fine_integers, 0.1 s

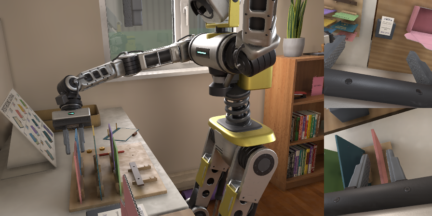R 565 97 168, -1 58 -82, 100 1 0, 30. L 391 266 527, 0 0 -100, 0 100 0, 110. Base. Camera 494 909 504, -24 -93 -27, -97 26 -4
56464,9678,16843,-18604,-18769,-5851,3013,39108,26559,52663,-3,-31415,-5,11000,0,0,0

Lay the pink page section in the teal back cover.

56477,9656,16859,-18614,-18770,-5853,13,39112,26567,52658,-6,-31414,-2,11000,0,0,-3
